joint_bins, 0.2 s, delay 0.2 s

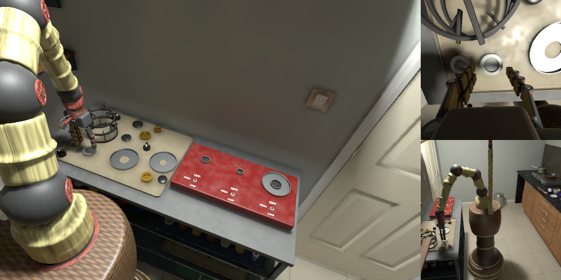R joints -33 20 39 93 -1 27 37, 468 287 74, 1 -1 -100, -4 -100 1, 69. Torso joints 304. Base. Camera -166 -377 912, 72 11 -68, 28 -95 14

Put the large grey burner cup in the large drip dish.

128 128 128 128 128 128 128 134 128 128 128 128
